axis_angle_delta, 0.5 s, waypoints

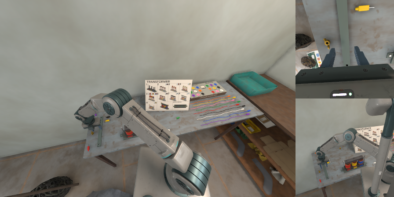R 291 588 73, 0 0 -100, 33 -94 0, 50. Base. Head 6 49. Camera 1 158 811, 66 7 -75, 10 -99 0

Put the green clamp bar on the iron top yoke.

position: 1.9 0.6 -5.8
head: 0.2 0.0
